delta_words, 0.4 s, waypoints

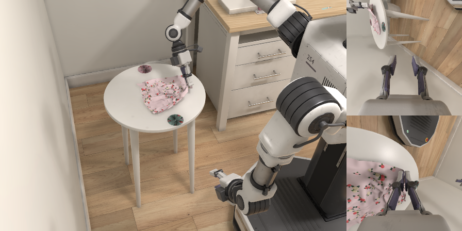R 71 974 1210, 31 83 -47, 45 -56 -69, 2. L 138 925 668, -30 62 72, 32 78 -54, 40. Camera 1662, 0 70 72, 100 0 0

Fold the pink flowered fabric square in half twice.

R left 2 down 15 near 4 tipnear 12 ccw 6 tipright 9 close 2 L right 0
